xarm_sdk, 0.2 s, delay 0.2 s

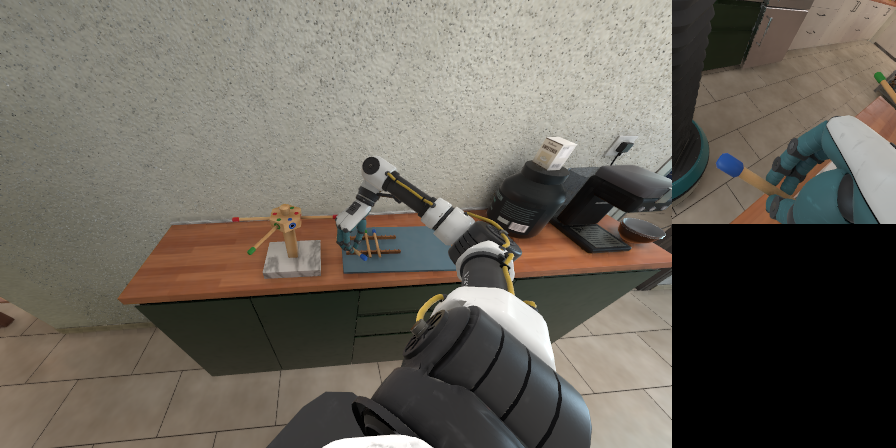R 356 -427 169, -16 9 -98, 21 98 6, 4, tips 15 37 124, 24 56 125, 6 57 125, -10 42 56, -22 42 51. Base. Head -44 40. Camera 52 -66 659, 55 -53 -65, -69 -72 0
arm.set_servo_cartesian([356.0, -427.5, 169.4, 176.6, -9.9, 168.6])
arm.set_gripper_position(39)
arm.move_thumb(14.7, 37.1, 124.3)
arm.move_index(24.4, 56.3, 125.1)
arm.move_middle(6.1, 56.8, 125.2)
arm.move_ring(-10.0, 42.2, 56.0)
arm.move_little(-22.0, 41.7, 51.0)
base.move(0.0, 0.0, 0.0)
head.move(-44.0, 40.1)

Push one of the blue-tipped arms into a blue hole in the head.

arm.set_servo_cartesian([392.3, -339.6, 203.4, 167.4, -2.5, 168.9])
arm.set_gripper_position(0)
arm.move_thumb(16.6, 54.8, 117.5)
arm.move_index(22.4, 47.4, 121.5)
arm.move_middle(5.4, 48.5, 121.1)
arm.move_ring(-10.6, 42.7, 55.5)
arm.move_little(-21.8, 42.1, 50.5)
base.move(0.1, -0.1, 0.0)
